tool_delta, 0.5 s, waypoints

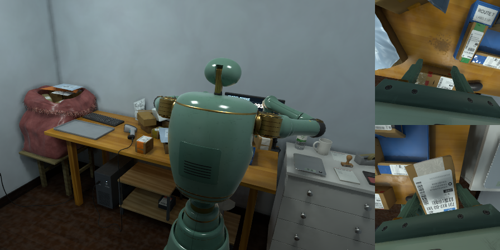R 499 574 1338, -1 100 -1, 100 0 -10, 80. L 144 603 1475, 0 100 1, 94 0 -35, 67. Base. Camera 786, 2 37 93, 100 -6 0

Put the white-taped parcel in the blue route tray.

R599464539500502531485 L442383457501499500500
